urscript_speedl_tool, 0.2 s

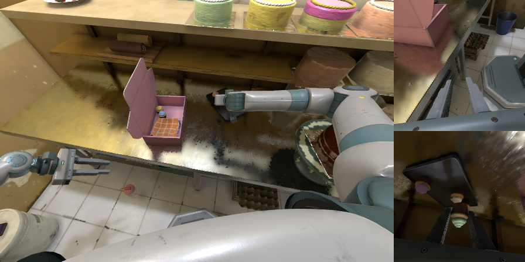R 147 551 616, -2 63 77, -100 0 -2, 41. L -405 623 243, 67 70 24, 33 0 -94, 33. Base. Head -12 54. Camera 661, 0 81 58, 100 0 0

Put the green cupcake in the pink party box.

speedl(in_tool([-0.005, 0.144, -0.025, -0.04, 0.01, -0.08]), a=5) # right
rq_move(174) # right
speedl(in_tool([0.000, 0.000, 0.000, 0.00, 0.00, 0.00]), a=5) # left
rq_move(189) # left
set_base([0.000, 0.000, 0.00])
set_head([0.00, 0.00])
